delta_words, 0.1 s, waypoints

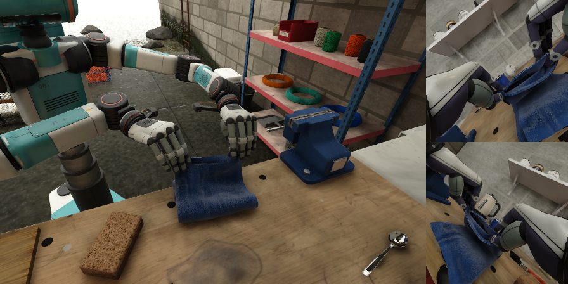R -58 327 379, 56 73 -40, 59 -69 -43, 0, tips 15 39 123, 22 52 120, 3 51 125, -13 48 120, -28 49 106. L 61 327 411, 12 73 -67, -13 69 72, 0, tips 16 -40 123, 22 -54 121, 3 -48 123, -13 -48 120, -28 -50 106. Camera 566, 1 58 82, 100 -2 0

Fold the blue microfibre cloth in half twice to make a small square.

R left 7 down 19 away 20 tipnear 2 tipright 2t506540475i497478489m503484491r500500500 L left 6 down 22 away 21 tipaway 2 tipleft 1t505460475i497523489m502512493r500499500l500500500
